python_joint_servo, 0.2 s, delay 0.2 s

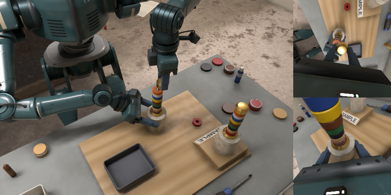R joints 59 15 -84 97 -141 36 -155, 448 168 70, 34 78 -53, 92 -40 1, 71. L joints 118 38 -104 94 -68 92 129, 471 177 264, 0 0 -100, 97 -26 0, 36. Torso joints 362. Base. Camera 932 -81 784, -60 27 -75, 40 92 0
right.servo_j([1.034, 0.253, -1.468, 1.701, -2.461, 0.635, -2.709])
right.gripper.move(0.071)
left.servo_j([2.058, 0.668, -1.816, 1.641, -1.192, 1.612, 2.244])
left.gripper.move(0.036)
torso.move(0.362)
base.move(0.000, 0.000, 0.000)

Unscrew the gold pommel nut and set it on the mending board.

right.servo_j([1.034, 0.254, -1.468, 1.703, -2.463, 0.636, -2.708])
right.gripper.move(0.062)
left.servo_j([1.973, 0.610, -1.767, 1.456, -1.259, 1.650, 1.365])
left.gripper.move(0.001)
